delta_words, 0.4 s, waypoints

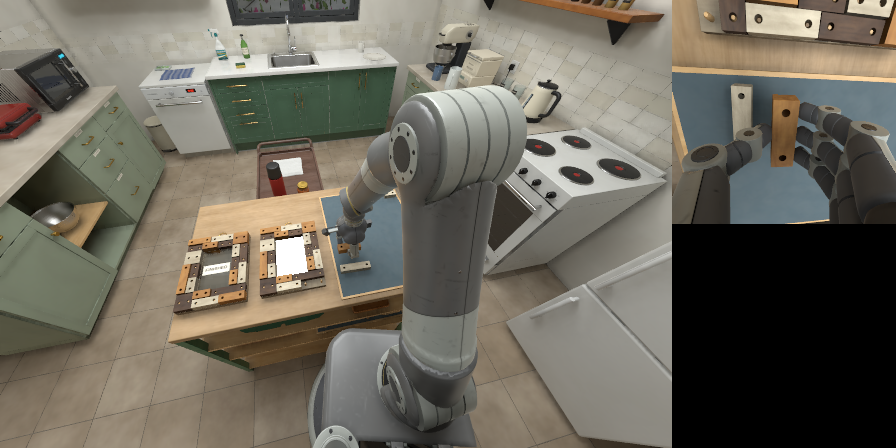R 51 718 475, -2 99 12, -21 -12 97, 24, tips 0 -25 176, 30 23 178, 0 22 179, -30 22 178. Base. Camera 814, 0 78 63, 100 0 0

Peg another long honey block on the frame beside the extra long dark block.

R left 110 down 5 near 96 tipaway 0 close 14t500508497i500496499m500495499r500496499 B500500500
